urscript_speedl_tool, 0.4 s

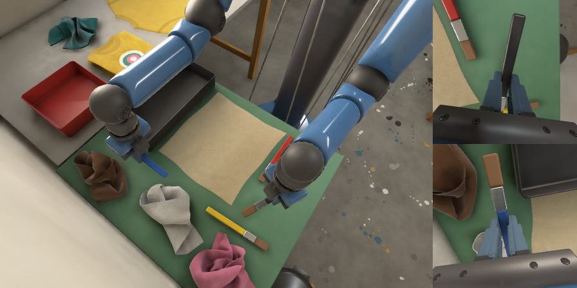R -200 610 290, -1 100 0, 61 1 79, 15. L 161 641 185, 0 100 0, 47 0 -88, 15. Base. Camera 1503, 1 88 47, 100 -1 0

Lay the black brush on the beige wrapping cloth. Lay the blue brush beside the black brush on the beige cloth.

speedl(in_tool([-0.039, 0.039, -0.001, 0.00, 0.00, 0.00]), a=5) # right
rq_move(223) # right
speedl(in_tool([0.021, -0.143, 0.001, -0.01, 0.01, 0.64]), a=5) # left
rq_move(223) # left
set_base([0.000, 0.000, 0.000])
